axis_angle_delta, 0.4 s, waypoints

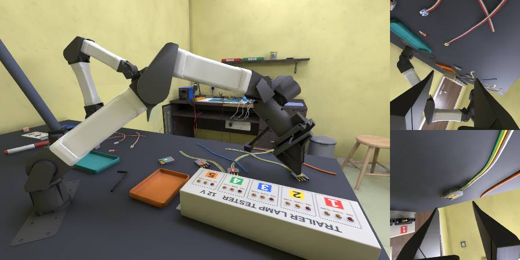R 655 -401 37, 46 -57 -68, 80 60 4, 62. L 275 83 96, -1 -79 -61, 95 18 -25, 75. Camera 254 -734 279, 31 91 -30, 95 -33 -2

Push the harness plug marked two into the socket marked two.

right position: -0.7 -0.3 -2.3; rotation: 0.11 0.99 -0.07 2.3
